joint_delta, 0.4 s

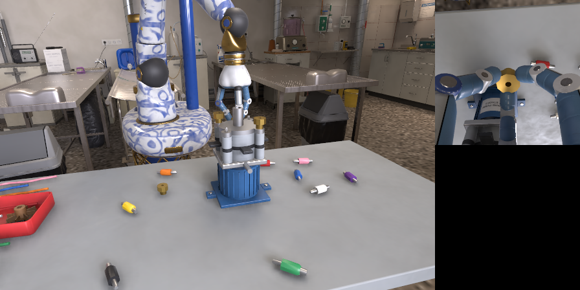R joints -25 9 14 123 -3 48 -14, 339 218 943, 0 0 -100, 57 82 0, 20, tips 0 -17 146, 16 9 146, -16 10 146. Torso joints 495. Base. Camera 1085 -8 1160, -91 21 -36, 23 97 -3

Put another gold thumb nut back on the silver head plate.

R541476507342509684231485t500511494i485492492m515491492 B500500500
